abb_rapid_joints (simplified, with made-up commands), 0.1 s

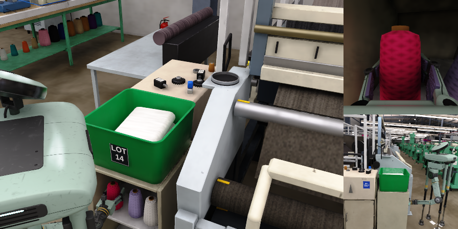R joints 108 -33 -26 102 -87 50 -114, 553 -310 515, 83 -56 3, -56 -83 0, 75. Torso joints 549. Camera -788 -176 1730, 82 -28 -49, -32 -95 0
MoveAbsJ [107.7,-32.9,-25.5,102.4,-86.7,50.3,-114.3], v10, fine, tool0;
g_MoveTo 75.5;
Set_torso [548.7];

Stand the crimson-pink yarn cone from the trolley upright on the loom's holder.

MoveAbsJ [106.6,-33.4,-25.3,104.9,-88.0,49.6,-112.1], v100, fine, tool0;
g_MoveTo 54.4;
